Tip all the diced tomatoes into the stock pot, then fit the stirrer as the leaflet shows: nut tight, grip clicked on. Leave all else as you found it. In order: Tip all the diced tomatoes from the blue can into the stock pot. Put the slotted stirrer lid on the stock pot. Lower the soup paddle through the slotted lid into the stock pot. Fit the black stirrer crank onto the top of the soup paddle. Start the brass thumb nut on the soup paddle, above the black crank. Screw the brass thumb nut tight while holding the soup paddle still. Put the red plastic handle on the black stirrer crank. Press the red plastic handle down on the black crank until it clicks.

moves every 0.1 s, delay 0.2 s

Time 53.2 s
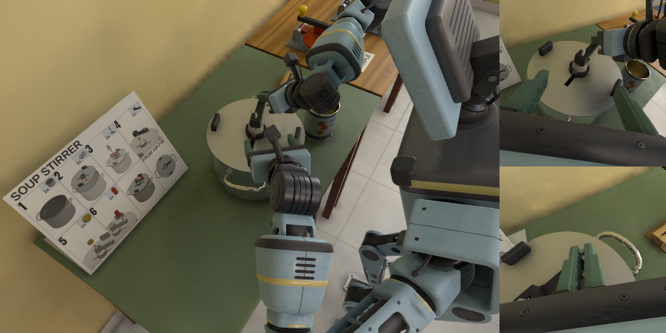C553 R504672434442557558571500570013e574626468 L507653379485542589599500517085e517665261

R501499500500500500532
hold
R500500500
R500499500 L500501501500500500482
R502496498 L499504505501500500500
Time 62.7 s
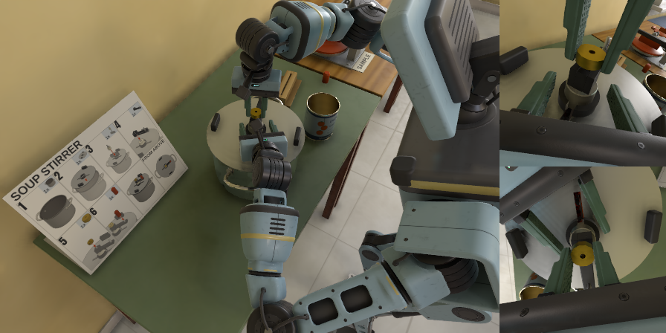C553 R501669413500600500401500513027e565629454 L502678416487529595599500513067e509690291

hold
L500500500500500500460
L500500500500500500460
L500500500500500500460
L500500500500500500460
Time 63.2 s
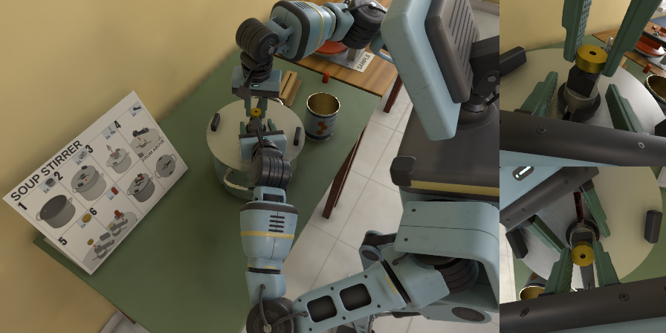C553 R501669413500600500401500513027e565629454 L501679417487529595599500513049e509690292

L500500500500500500490
L500500500500500500490
L500500500500500500490
hold
hold
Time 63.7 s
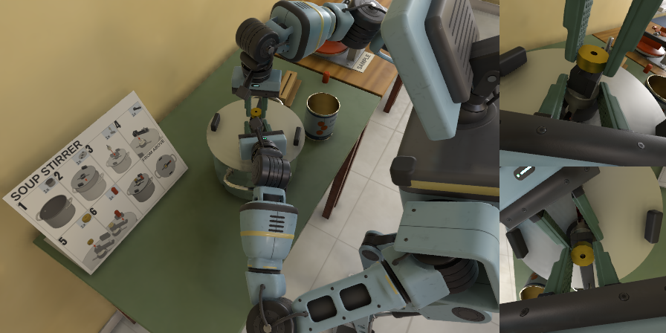C553 R501669413501600500401501513027e565629454 L501679417487529595599501514039e509690292

hold
hold
R500501500500522500500e502495500
R500501500500544500500
R500500500500553500500
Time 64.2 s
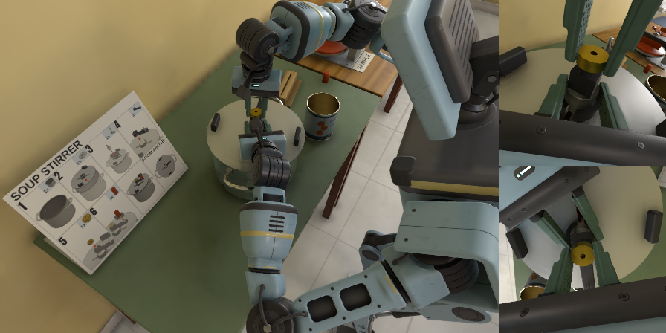C553 R501669413501600500403501525027e565628453 L501679417487529595599501513039e509690292

R500500500500554500500
R500500500500555500500
R500500500500556500500
R500500500500555500500
R500500500500555500500
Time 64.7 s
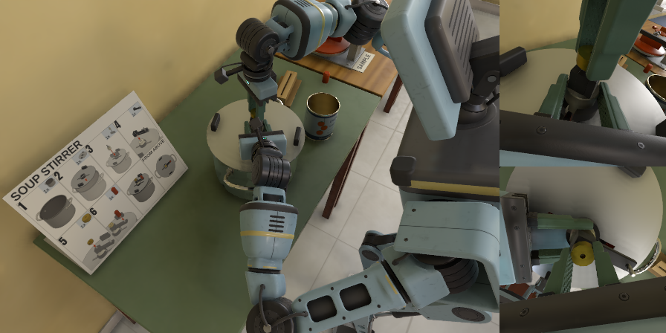C553 R501669413500600500471500596027e566625453 L501679417487529595599501513039e509690292

R500500500500555500500e503490497
R500500500500556500500
R500500500500556500500
R500500500499555500500
R500500500499555500500
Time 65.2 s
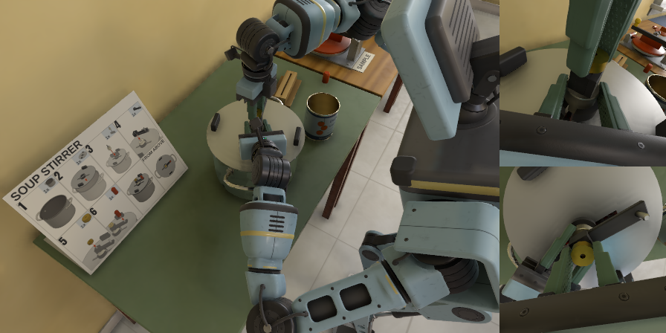C553 R501669413500600501568499574027e567621452 L501679417487529595599501513039e509690292

R500500500499556500500 L500500500500500499500
R500500500499555500500
R500500499499555500500
R500500499499554500500e504488494
R500500499499549500500
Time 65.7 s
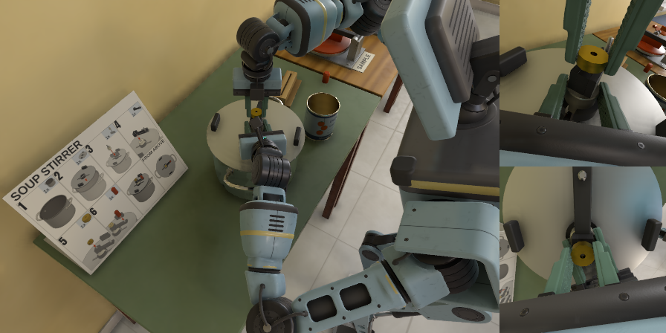C553 R501669413500600500598500479027e569617450 L501679417487530595599501513039e509690292

R500500499499531500500
hold
hold
hold
R500500500500500500515
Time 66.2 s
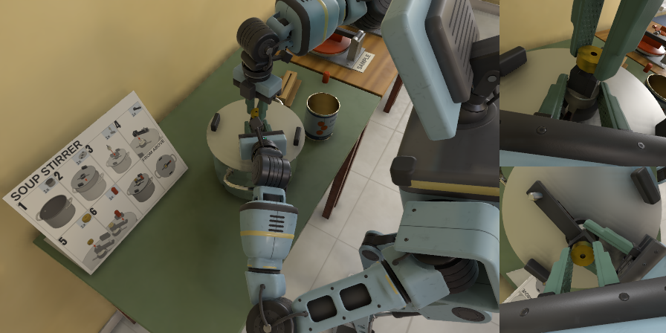C553 R501669413501600500577500437027e570614448 L501679416487529595599501513039e509690292

hold
hold
hold
hold
R500500500500487500500
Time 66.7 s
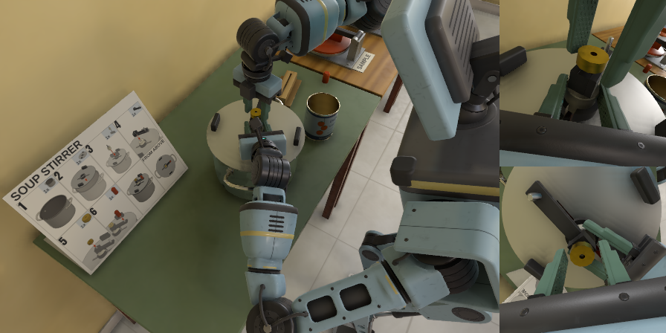C553 R501669413501600500577500437042e570614448 L501679417487529595599500513039e509690292

R500500500500469500500
R499500500500456501500
R500500500500449501500
R500501500500446500500
R500501500500445500500
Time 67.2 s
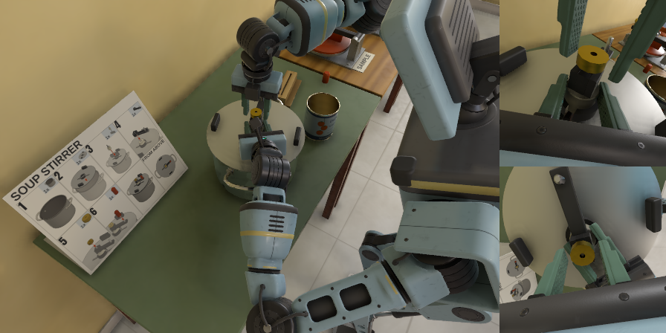C553 R501669413500600500600500491042e569617450 L501679417487529595599500513039e509690292

R500501500500444500500
R500500500500444500500
R500500501500445501500
R500500501500445501500
R500500500500445500500
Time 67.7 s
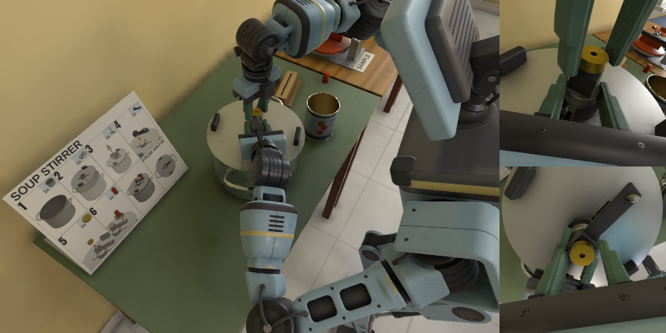C553 R501669413500600500558500582042e567622453 L501679417487529595599500513039e509690292

R500500499500445500500
R500501500500444500500
R500501501500444501500e499503502
R500501500500445501500
R500500500500445500500
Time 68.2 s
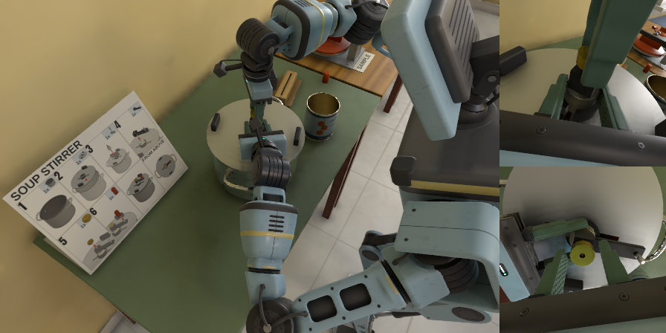C553 R501669413500600500458500591042e566625454 L501679417487529595599500513039e509690292

R500500500500445500500
R500500500500444500500
R500500500500445500500
R500500500500445500500
R500500500500445501500
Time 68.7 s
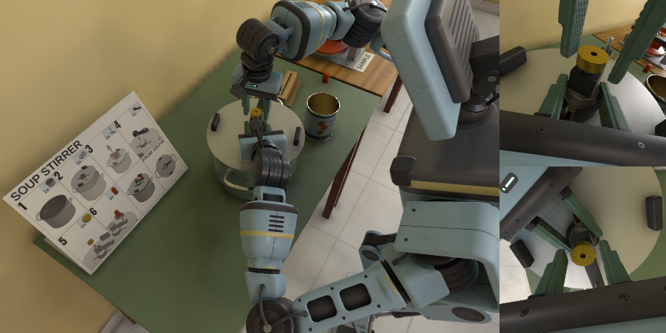C553 R501669413500600500401500510042e565629454 L501679417487529595599500513039e509690292

R500501500500444501500
R500500500500444500500
R500500500500445500500
R500500499500448500500
R500501500500454500500
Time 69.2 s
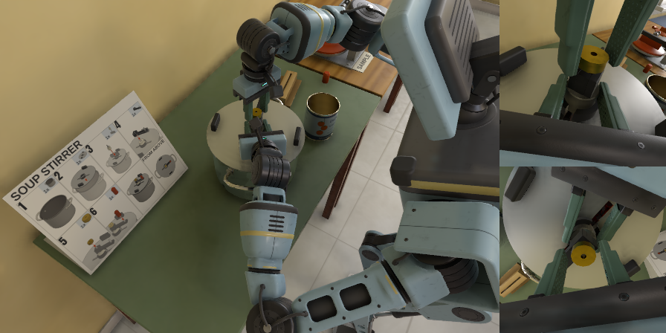C553 R501669413500600500441500419042e564632455 L501679417487529595599500513039e509690292

R500500500500469500500
R500500500500487500500
hold
R500500500500500500460
R500500500500500500460
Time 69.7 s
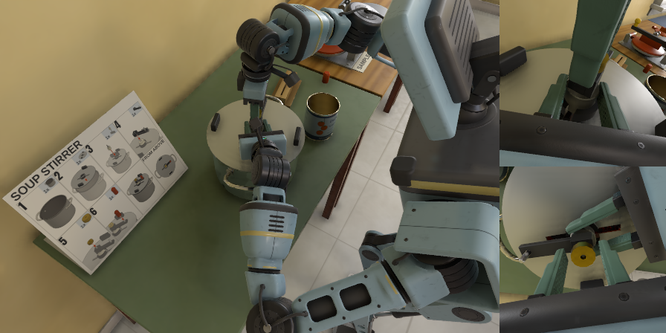C553 R501669413500600500484500401042e564633455 L501679417487529595599500513039e509690292

R500500500500500500461
hold
R500500500500501500500
R500500500500516500500e502494500
R500500500500536500500
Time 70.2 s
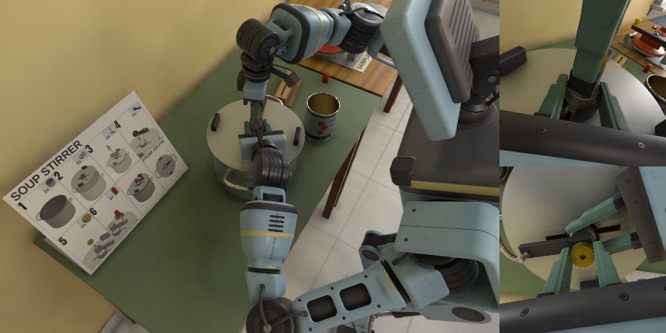C553 R501669413500600500484500401029e564633455 L501679417487529595599500513039e509690292

R500500500500549500500
R500500501500554499500
R500500501500555499500
R500500500500555500500
R500500500500556500500
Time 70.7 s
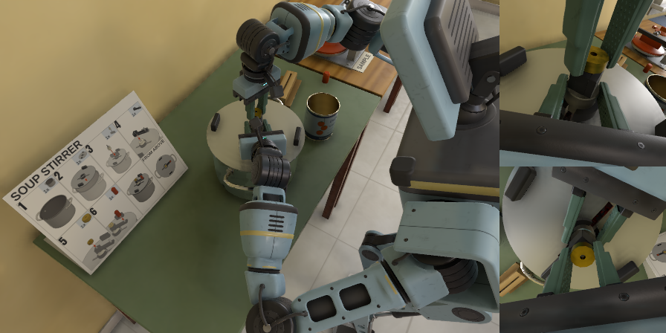C553 R501670413500600500414500448029e565630454 L501679417487530595599500513039e508690292

R500500500500556500500
R500500500500556500500
R500500500499555500500
R500500500499555500500
R500500500499555500500e502491499
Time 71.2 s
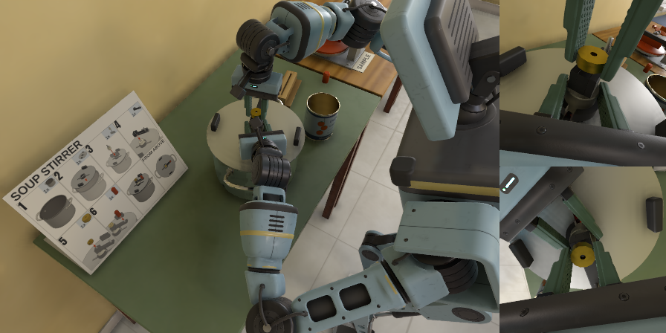C553 R501670413500600501412500548029e565628454 L501679417487530595599501513039e508690292

R500500500500556500500
R500500500500556500500
R500500500500556500500
R500500500500555500500
R500500500500555500500
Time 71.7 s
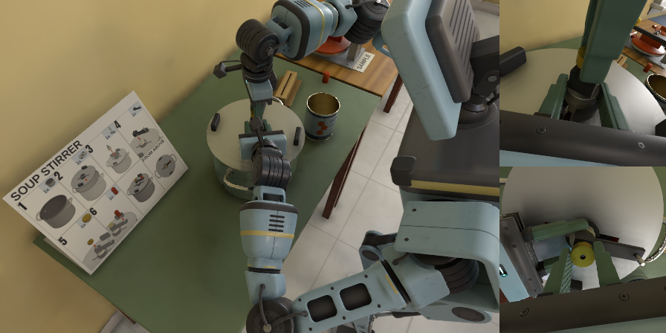C553 R501670413501600501498499600029e566624453 L501679417487529595599501513039e509690292

R500500499500556500500
R500499499500556500500
R500499499500555501500
R500499500500555501500e504488497
R500499500500555500500
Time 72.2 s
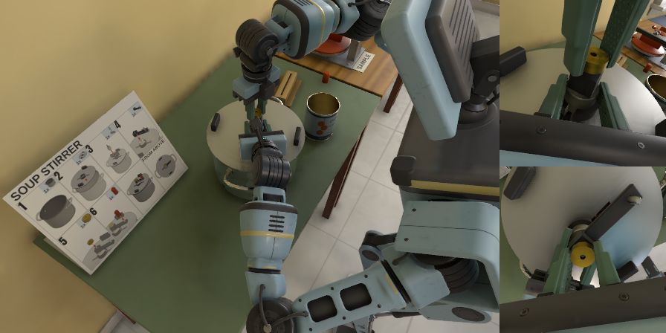C553 R501670413501600500585499553029e567621452 L501679416487529595599501513039e509690292

R500499499500555500500
R500499499500556500500
R500499499500554500500
R500499500500552500500
R500499500500536500500
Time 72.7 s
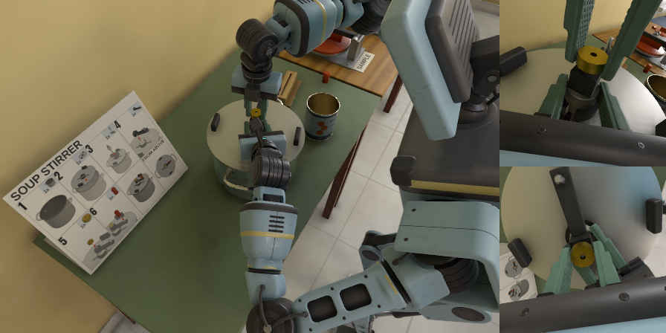C553 R501670413501600500589499454029e569616449 L501679416487529595599500513039e509690292

R500499500500515501500
hold
hold
R500499499500500500500
R500499499500500500514
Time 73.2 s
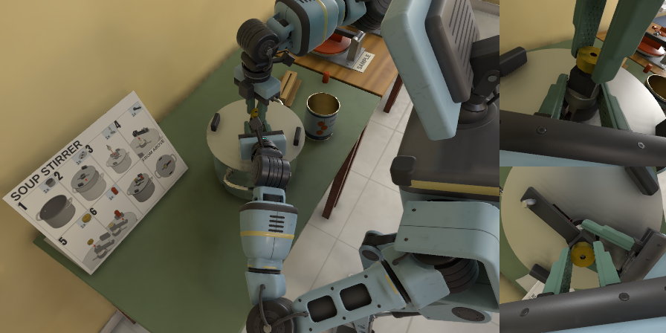C553 R501670413501600500569499428029e570615449 L501679417487529595599501513039e509690292

hold
hold
hold
R499501501500498500500
R500501501500481500500
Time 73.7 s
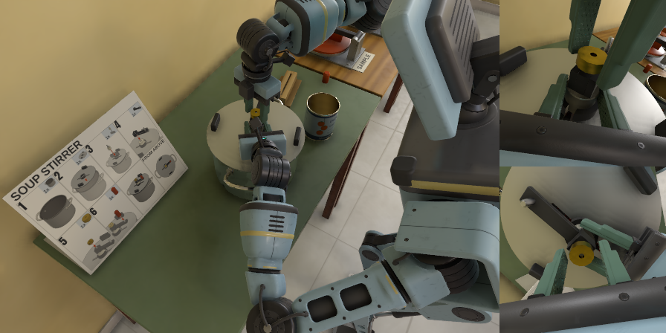C553 R501670413501600500569499428043e570614449 L501679417487529595599500513039e509690292

R500500500500462500500
R500500500500450501500
R500500500500446501500
R500500501500445500500
R500500501500445500500
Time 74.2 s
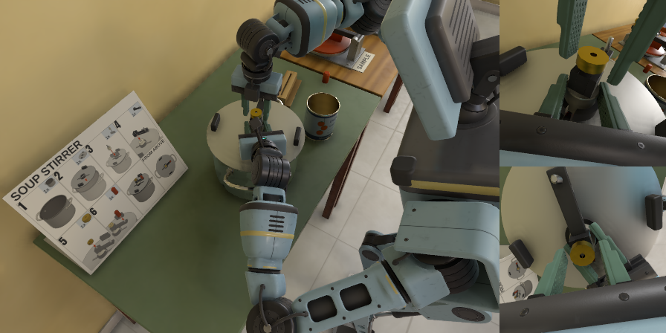C553 R501670413500600500599500489043e568618451 L501679417487529595599500513039e509690292

R500501500500445501500
R500501500500444501500e499505503
R500500500500444500500
R500500500500445500500
R500500500500445501500
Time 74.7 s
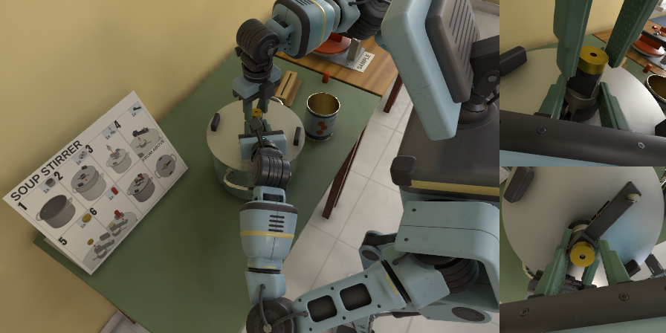C553 R501670413501600500560500580043e567622452 L501679417487529595599500513039e509690292

R500500500500445501500
R500500500500445501500
R500500500500444500500
R500500500500444500500
R500500500500445501500
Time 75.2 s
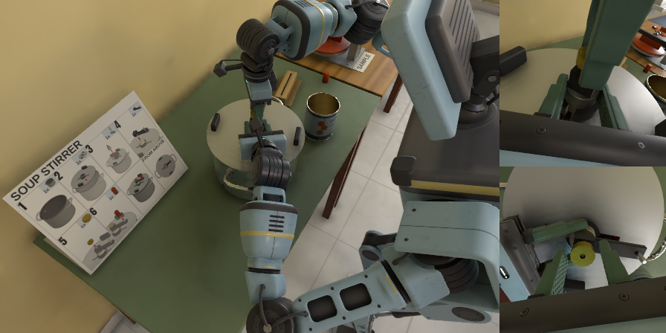C553 R501670413501600500461500592043e566626454 L501679417487529595599500513039e509690292

R500501501500445501500
R500501500500444500500
R500500500500445500500e499501499
R500500500500445500500
R500500500500445501500
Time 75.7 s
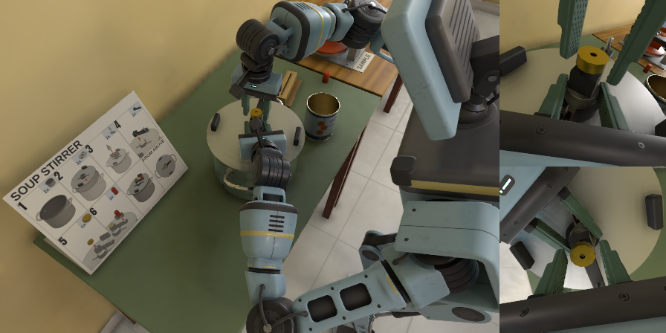C553 R501670413500600500401500513043e565629454 L501679417487529595599500513039e509690292

R500500500500444501500
R500500500500444500500
R500500500500445500500
R500500500500445500500
R500500500500445500500
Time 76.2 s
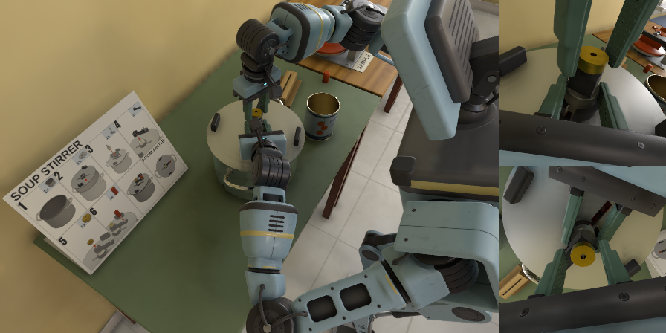C553 R501670413500600500439500421043e564631455 L501679417487529595599500513039e509690292

R500500500500446500500
R500500500500451501500
R500501500500469500500
R500500500500488500500
hold
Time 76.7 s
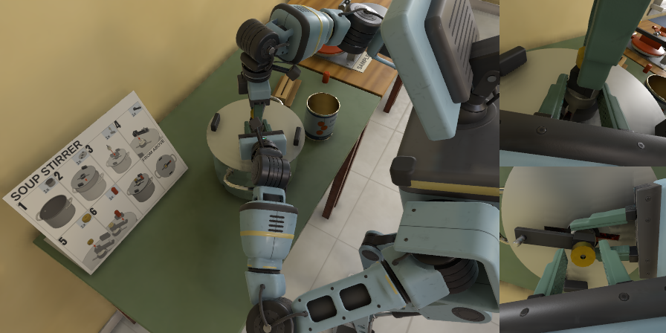C553 R501670413500600500522500402043e564634455 L501679417487529595599500513039e509690292

R500500500500500500460
R500500500500501500460
R500500500500501500462
hold
R500500500500502500500
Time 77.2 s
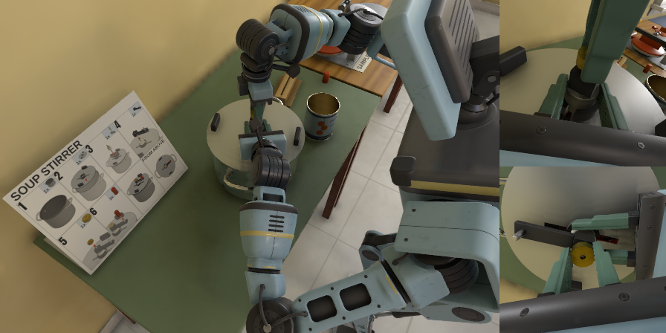C553 R501670413500600500524500403027e564634455 L501679417487529595599500513039e509690292

R500500500500519500500
R500500500500538500500
R500500500500549500500
R500500500500554500500e502492500
R500500500500556499500
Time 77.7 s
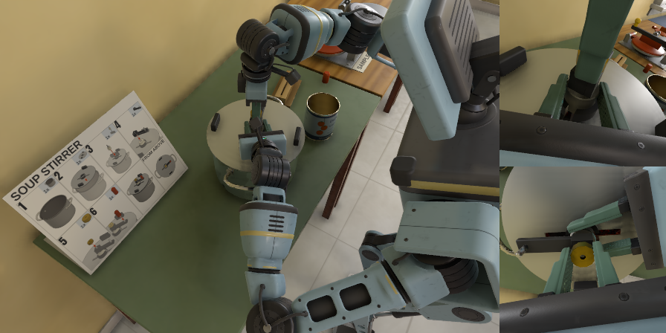C553 R501670413500600500476500403027e564633455 L501679417487529595599500513039e509690292

R500500500500555500500
R500500500500555500500
R500500500500556500500
R500500501500556500500
R500500500500555500500
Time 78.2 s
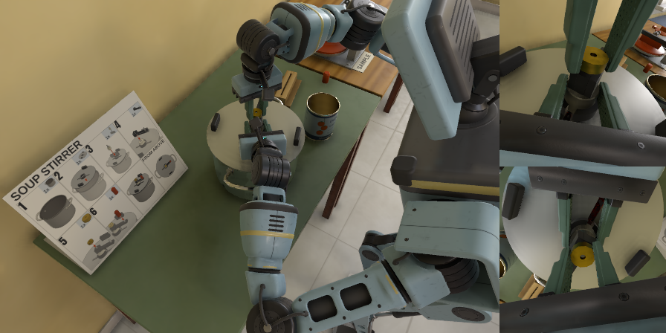C553 R501670413500600500404500472027e565630454 L501679417487529595599500513039e509690292

R500500500499555500500
R500500500499556500500
R500500500500556500500
R500500500500555500500e503492499
R500500500500555500500
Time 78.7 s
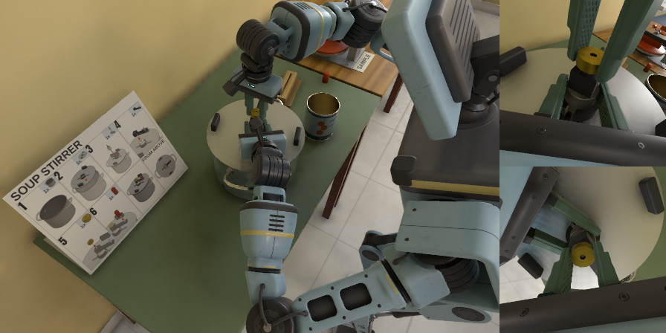C553 R501670413500600501427500569027e565628454 L501679417487530595599501513039e509690292

R500500500500556500500
R500500500500556500500
R500500500500556500500
R500500500500555500500
R500500500500555500500e504490498
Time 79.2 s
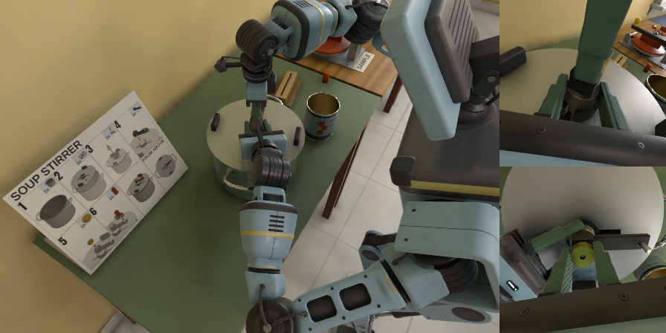C553 R501670413501600500523499597027e566624453 L501679417487529595599501513039e509690292

R500500499500555500500
R500499499500556500500
R500499499500556500500
R500499499500555500500
R500499499500555500500
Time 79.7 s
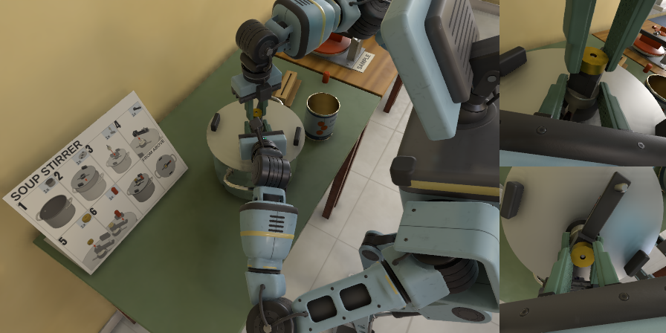C553 R501670413501600500596499529027e568620451 L501679416487529595599501513039e509690292

R500499499500555500500
R500499500500553500500
R500499500500549500500
R500499500500532500500
hold
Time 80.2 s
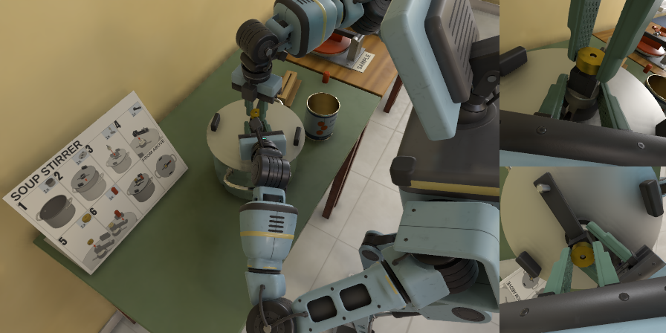C553 R501670413501600500577499436027e569616449 L501679416487529595599500513039e509690292

hold
hold
R500499499500500501515
hold
R500500500
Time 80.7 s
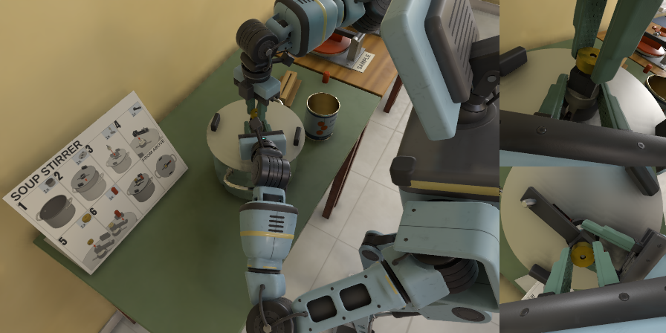C553 R501670413501600500570499428033e569615449 L501679417487529595599500513038e509690292

hold
hold
R500500501500487500500
R500500500500467500500
R500500500500453500500
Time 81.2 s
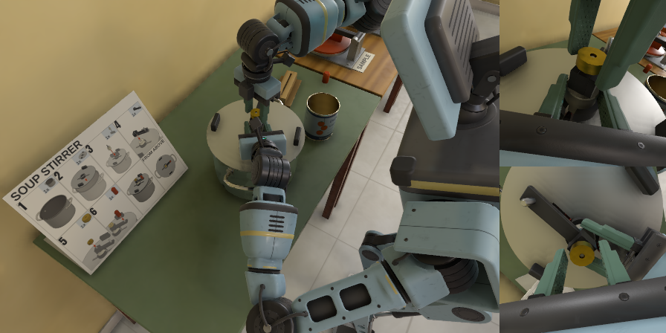C553 R501670413500600500575500434042e569616449 L501679417487529595599500513038e509690292

R500500500500447500500e498506503
R500500501500445500500
R500500501500444501500
R500501500500444501500
R500500500500445501500
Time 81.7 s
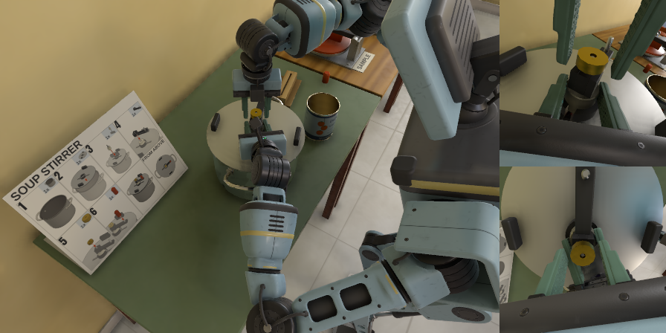C553 R501670413501600500597499525042e568620452 L501679417487529595599500513038e509690292

R500500500500445500500
R500500500500445500500
R500500500500444501500
R500500500500444501500
R500500500500445501500
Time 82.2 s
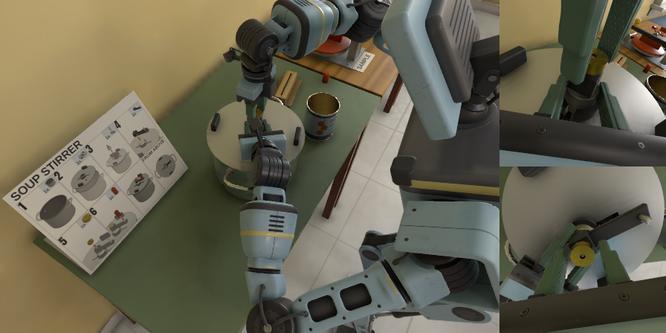C553 R501670413500600500527500596042e566624453 L501679417487529595599500513038e509690292

R500501500500445500500
R500501500500445500500
R500500500500444501500e498502500
R500500500500444501500
R500499500500445501500
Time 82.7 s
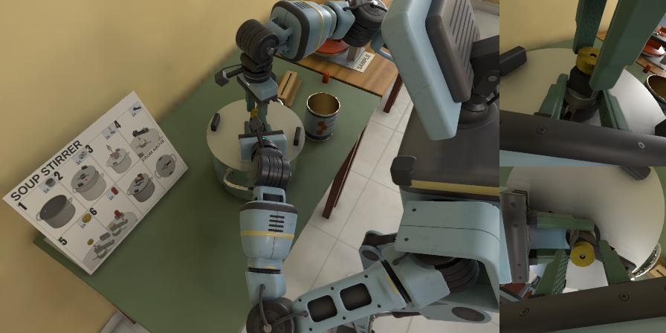C553 R501670413500600500431500572042e565627454 L501679417487529595599500513038e509690292

R500500500500445500500
R500500500500445500500
R500501500500444500500
R500501500500444501500
R500500500500445501500
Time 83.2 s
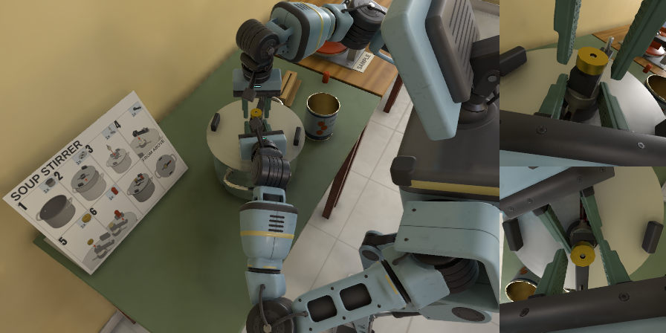C553 R501670413500600500403500477042e564630454 L501679417487529595599500513038e509690292

R500500500500445500500
R500500500500444500500
R500500500500444500500
R500500500500446501500
R500500500500449501500
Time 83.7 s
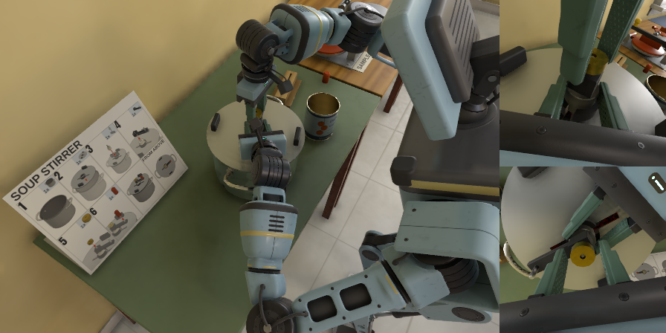C553 R501670413500600500472500404042e564633455 L501679417487529595599500513038e509690292

R500500500500463500500
R500500500500483500500
hold
R500500500500500500460
R500500500500500500460
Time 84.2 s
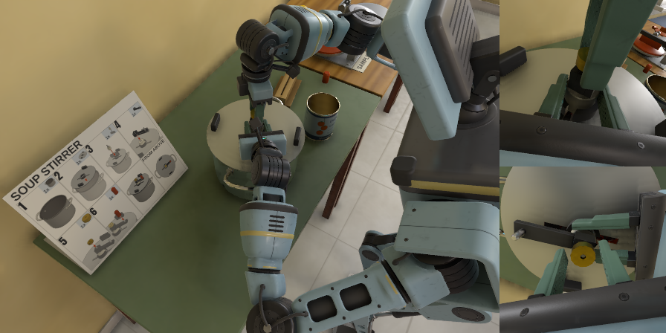C553 R501670413500600500525500403042e563634455 L501679417487529595599500513038e509690292

R500500500500500500465
hold
hold
R500500500501514500500
R500500500501534500500e501495499
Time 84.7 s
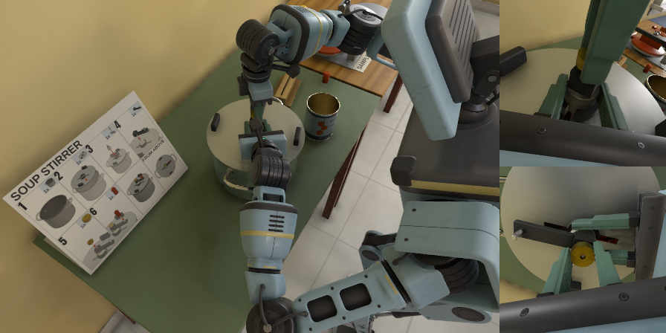C553 R501670413500600499525499403029e563634455 L501679417487529595599500513038e509690292

R500500500500547499500
R500500500500553499500
R500500500500555500500
R500500500500555500500
R500500500500556499500
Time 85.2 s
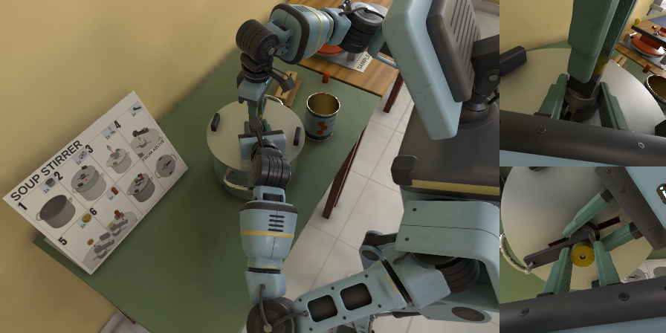C553 R501670413500600500445500417029e564632455 L501679417487529595599500513038e509690292

R500500500500556499500e502492498
R500500500500555500500
R500500500500555500500
R500500500499556500500
R500500500499556500500
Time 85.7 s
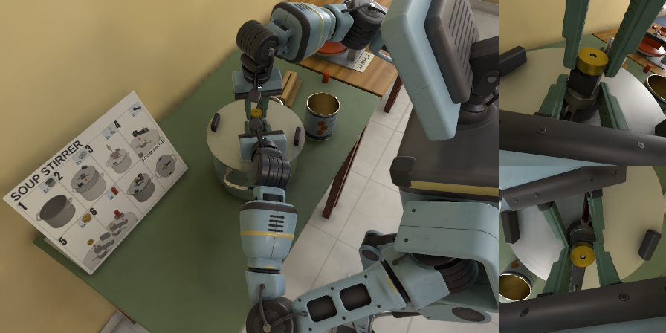C553 R501670413500600501400500506029e565629454 L501679417487530595599500513038e509690292

R500500500499556500500
R500500500499555500500
R500500500500555500500
R500500500500556500500
R500500500499556500500e503490499
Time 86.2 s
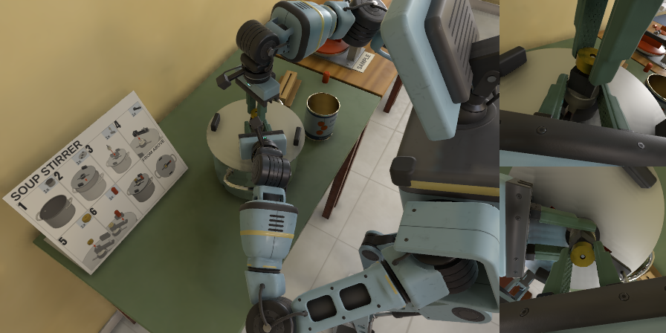C553 R501670413501600501455500589029e565627454 L501679417487530595599501513038e509690292

R500500500499555500500
R500500500500555500500
R499500499500556500500
R499499499500556500500
R500499500500555501500
